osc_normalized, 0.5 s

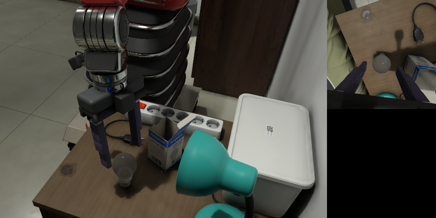R 678 214 117, 6 13 -99, -91 41 0, 78. Camera 1091 414 611, -75 -20 -63, -31 95 6

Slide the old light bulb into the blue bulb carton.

[0.006, 0.019, -0.161, 0.003, -0.004, 0.008, 0.21]
